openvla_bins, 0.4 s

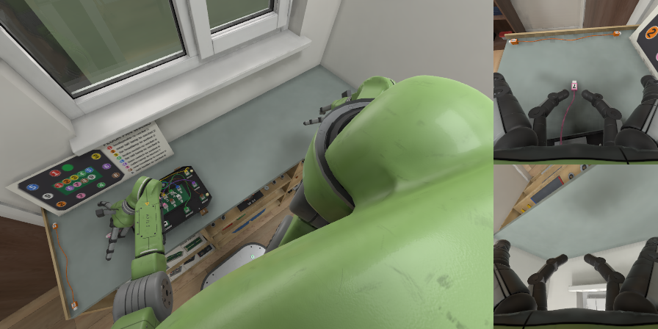R 322 -186 770, -7 -1 100, -99 12 -7, 126, tips 18 -98 131, 18 104 128, -18 21 146, -18 -22 147. L -498 234 715, -73 60 33, -45 -78 44, 126, tips 18 98 131, 18 -104 128, -18 -18 146, -18 18 147. Base. Camera 789, 0 -49 -87

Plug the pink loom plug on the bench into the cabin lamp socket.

128 128 128 128 128 128 255 128 128 128 128 128 128 128 128 128 128 128 128 117 141 137 128 129 126 255 128 128 128 128 128 128 128 128 128 128 128 128 128 128 128
